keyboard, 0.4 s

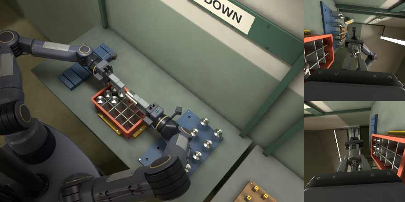R -35 940 527, -72 0 69, 0 100 0, 35. L -94 939 586, 72 0 -69, 0 -100 0, 21. Base. Camera 1138, 2 87 49, 100 -3 0

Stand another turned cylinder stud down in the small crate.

R> x35 L> d14 s14
